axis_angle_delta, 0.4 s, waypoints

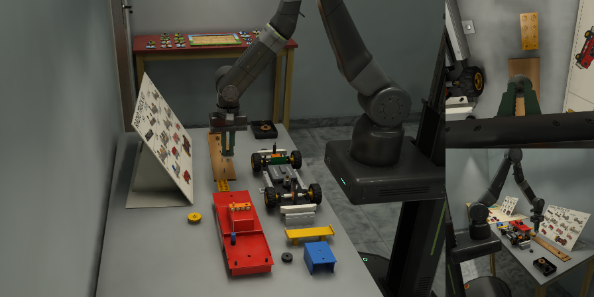R 493 -96 96, 0 0 -100, 100 0 0, 11. Base. Camera 673 1165 776, -11 -88 -47, -99 13 0

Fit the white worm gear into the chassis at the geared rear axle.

position: -10.4 12.1 4.5; rotation: 0.09 1.00 0.03 0.1; gripper: 0.8
base: 0.0 0.0 0.0
